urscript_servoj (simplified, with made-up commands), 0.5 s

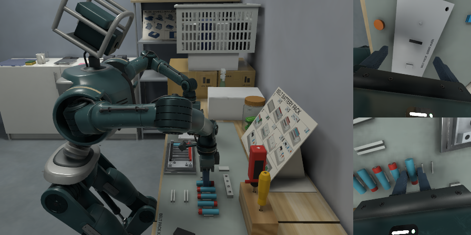R joints 105 29 -125 107 -84 61 72, 423 -121 27, 0 -1 -100, -1 100 -1, 26. L joints 109 74 -124 120 86 -74 132, 366 335 47, 0 0 -100, 100 -5 0, 110. Torso joints 294. Base. Camera 355 -1007 643, -4 92 -38, 100 3 -1
right: servoj([1.8364, 0.4988, -2.1782, 1.8604, -1.4706, 1.0602, 1.2563])
right: rq_move(195)
left: servoj([1.8953, 1.2997, -2.1613, 2.0956, 1.5093, -1.2884, 2.3022])
left: rq_move(0)
set_torso([0.294])
set_base([0.000, 0.000, 0.0000])

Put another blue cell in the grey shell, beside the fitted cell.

right: rq_move(230)
